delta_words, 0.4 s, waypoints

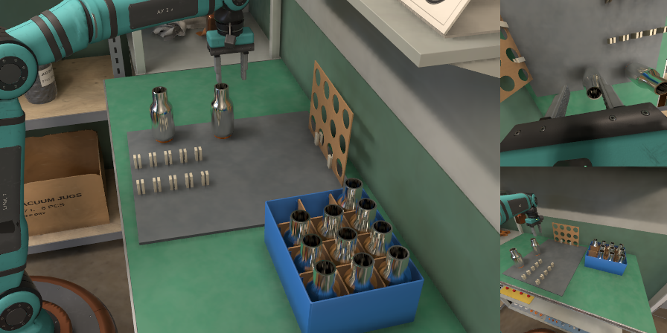R -48 720 1381, 0 100 -1, -97 0 -26, 54. Base. Camera 937, 0 59 81, 100 0 0

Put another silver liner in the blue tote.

R left 28 down 7 away 40 tipaway 0 B500500500
